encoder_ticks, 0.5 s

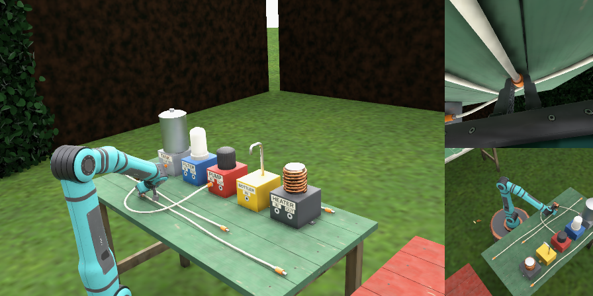R joints -16 -8 129 59 52 -101, 527 293 19, 11 74 -66, -99 15 0, 16. Camera -645 -1195 882, 73 59 -33, 61 -79 -7
1864,1961,3516,2723,2642,896,16

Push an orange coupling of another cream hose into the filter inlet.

1845,1908,3501,2681,2534,1090,0
